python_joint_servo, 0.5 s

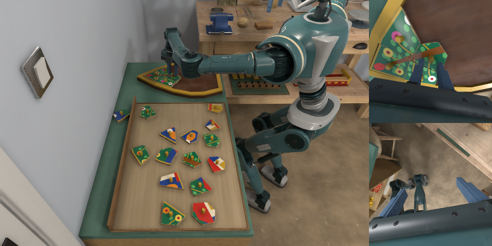R joints -12 122 31 114 -55 91 -144, 356 -323 290, 0 0 -100, 0 -100 0, 110. L joints 82 42 -86 76 -96 88 -42, 554 274 64, 0 1 -100, -97 -25 -1, 28. Torso joints 302. Base. Camera -256 1040 801, 49 -51 -71, -73 -69 0
right.servo_j([-0.216, 2.130, 0.538, 1.984, -0.963, 1.583, -2.511])
right.gripper.move(0.110)
left.servo_j([1.438, 0.733, -1.500, 1.320, -1.670, 1.528, -0.733])
left.gripper.move(0.028)
torso.move(0.302)
base.move(0.000, 0.000, 0.000)

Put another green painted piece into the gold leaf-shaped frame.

left.servo_j([1.452, 1.028, -1.460, 1.438, -1.637, 1.570, -0.710])
